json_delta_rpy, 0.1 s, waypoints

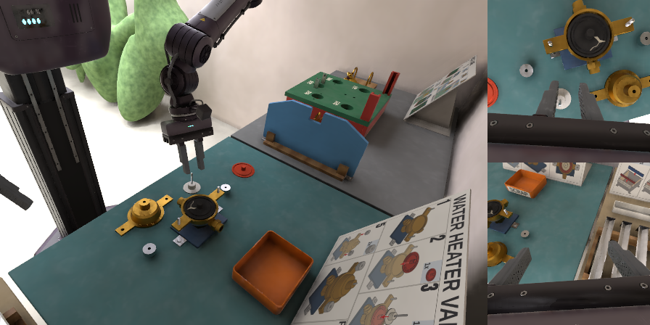R 385 -270 194, 74 30 -60, 42 -91 6, 110. L 416 110 107, 33 -12 -94, -33 -94 1, 28. Base. Camera 799 -279 548, -42 68 -61, 80 59 11

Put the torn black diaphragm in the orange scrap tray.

{"right": {"position": {"x": 0.3, "y": -0.2, "z": -0.1}}, "left": {"position": {"x": 56.2, "y": -35.4, "z": 19.5}, "rotation": {"roll": -0.3, "pitch": -1.8, "yaw": -2.0}}, "base": {"forward": 0.3, "left": -0.3, "turn_left": 0.0}}
